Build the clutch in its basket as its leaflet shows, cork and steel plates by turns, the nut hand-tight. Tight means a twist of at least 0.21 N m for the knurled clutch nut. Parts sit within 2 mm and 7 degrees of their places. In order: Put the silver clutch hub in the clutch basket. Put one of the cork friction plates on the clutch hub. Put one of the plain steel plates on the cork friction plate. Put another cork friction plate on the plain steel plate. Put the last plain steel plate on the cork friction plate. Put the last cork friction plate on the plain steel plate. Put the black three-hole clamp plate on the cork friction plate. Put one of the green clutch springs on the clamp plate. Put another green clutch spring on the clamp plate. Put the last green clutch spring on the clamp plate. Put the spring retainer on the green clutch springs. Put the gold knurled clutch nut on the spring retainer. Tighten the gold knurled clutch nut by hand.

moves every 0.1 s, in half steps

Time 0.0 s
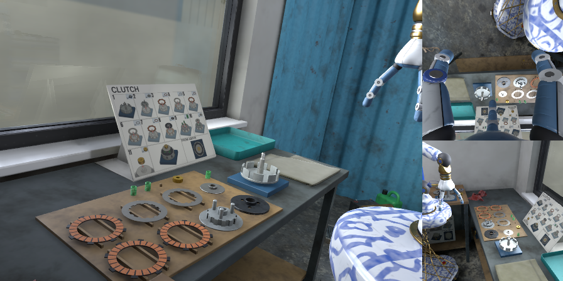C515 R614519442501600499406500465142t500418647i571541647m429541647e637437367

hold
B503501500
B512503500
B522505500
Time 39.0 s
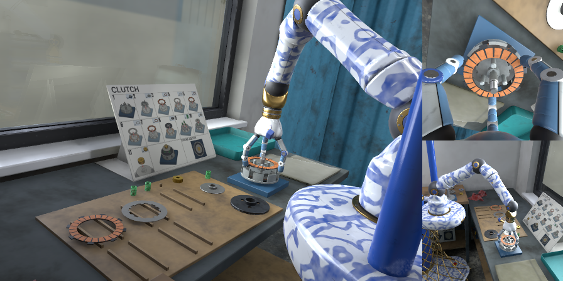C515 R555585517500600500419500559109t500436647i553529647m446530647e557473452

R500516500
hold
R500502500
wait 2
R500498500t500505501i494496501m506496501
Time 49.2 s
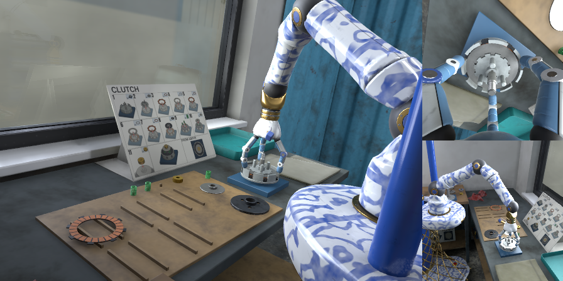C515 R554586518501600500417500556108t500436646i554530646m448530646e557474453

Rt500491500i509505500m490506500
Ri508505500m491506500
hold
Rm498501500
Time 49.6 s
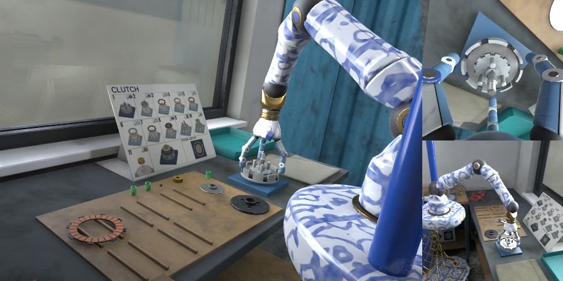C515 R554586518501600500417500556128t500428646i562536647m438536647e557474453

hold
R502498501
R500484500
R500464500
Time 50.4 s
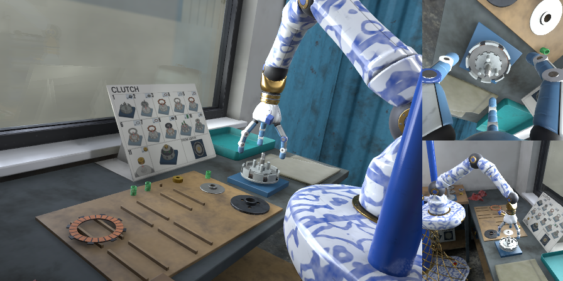C515 R550572513500600501417500556129t500427646i563536647m438536647e557465445

R424490421e464472439
R414502409e464478439
R411510406497502501500e463484441
R411514406e465492442
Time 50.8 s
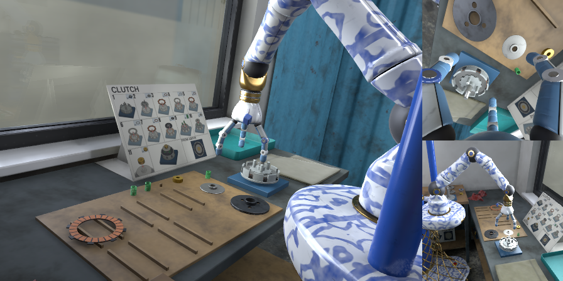C515 R532572494500600501418500557129t500427646i563536647m438536647e549459431

R411514406
R411514406500502500500
R409514405
R409514405497502501500
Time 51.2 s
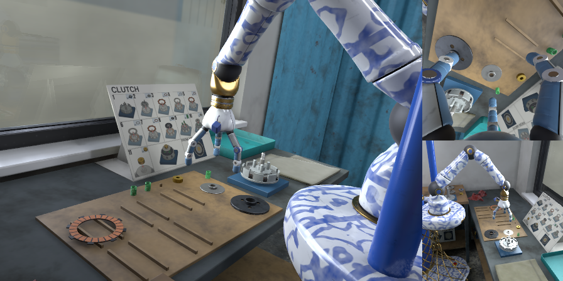C515 R512575473501600501419500558129t500427646i563536647m438536647e541459418

R412514404
R411514406499502502500e463516441
R409514405
R410516403
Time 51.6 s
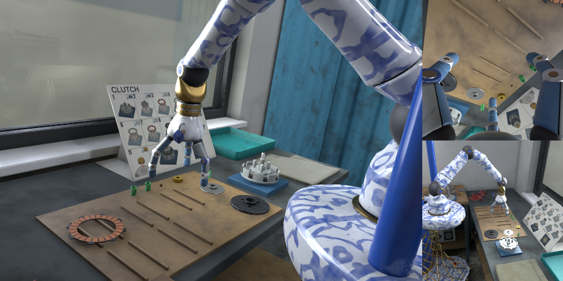C515 R492578452501600501420500560129t500427646i563536647m438536647e533462405

R411514406499502502500
R411514406
R411514406
R411516406e467546450
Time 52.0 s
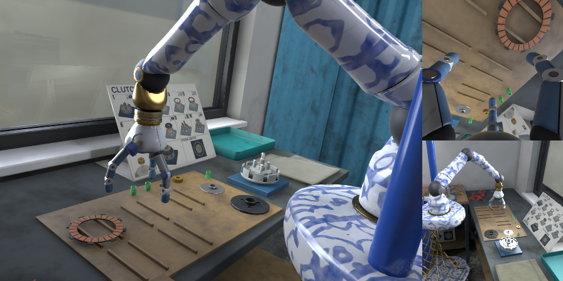C515 R473582431501600501420500560129t500427646i563536647m438536647e526469394

R421524413499502502500e467552454
R433536428
R455544452499500502500
R478544478
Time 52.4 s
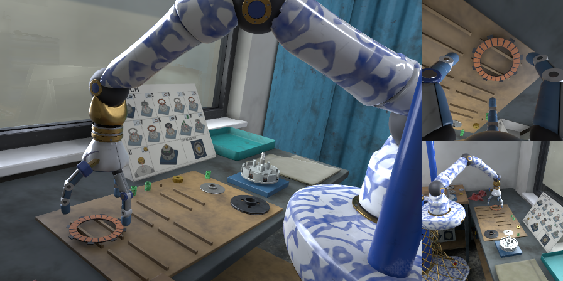C515 R458589416501600501421500561129t500427646i563536647m438536647e519481387

R494530495
hold
hold
hold
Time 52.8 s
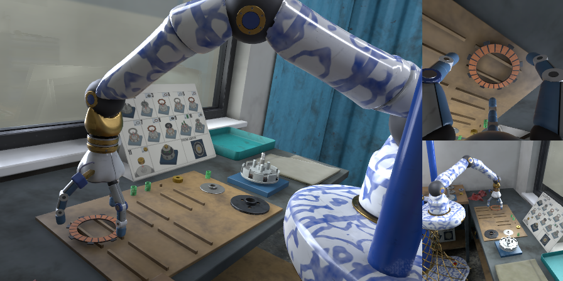C515 R457593415500600500421500561129t500427646i563536647m438536647e518484387

hold
hold
R500510500500502500500t500506500i496498500m504498500
R499522497t500507500i495498500
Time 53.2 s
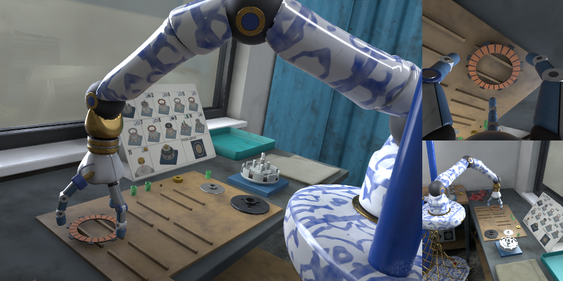C515 R457594415500600500421500562127t500429646i562535647m438536647e518484387

R499530497500502500500i495498500m505497500
R500528500i495497500m505497500
R500518500i495497500m505497500
R500510500t500501500i495497500m505497500
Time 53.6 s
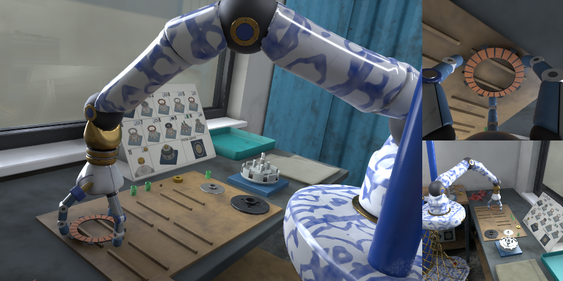C515 R457599415500600500422500562113t500434646i556532646m444532646e517488387

Rt500503500i495497500m505497500
Rt500504500i499500500m501500500
Rt500502501i496497501m504498501
Rt500505501i491494501m509495501
Rt500509501i485491501m515491501
Ri486493501
hold
Rm513493500
R500498500i487493500
